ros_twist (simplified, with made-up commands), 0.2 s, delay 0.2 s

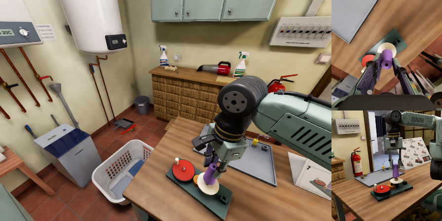R 495 20 994, 0 0 -100, -76 -65 0, 28. Base. Camera 233 43 1354, 72 40 -57, 49 -87 0

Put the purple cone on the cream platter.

twist: {linear: {x: 0.000, y: 0.000, z: -0.027}, angular: {x: 0.00, y: 0.00, z: 0.00}}
gripper: {position: 0.024}
cmd_vel: {linear: {x: 0.000, y: 0.000}, angular: {z: 0.00}}
